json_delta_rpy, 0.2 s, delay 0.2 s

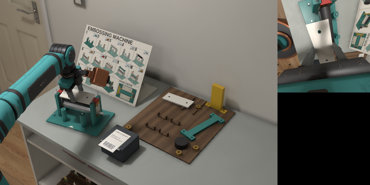R 518 -24 178, 22 -4 -97, 97 -13 22, 55. Base. Camera -660 -690 1117, 77 26 -58, 29 -96 -3

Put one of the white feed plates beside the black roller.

{"arm": {"position": {"x": 5.8, "y": 0.7, "z": -30.0}, "grip": 0.41}}
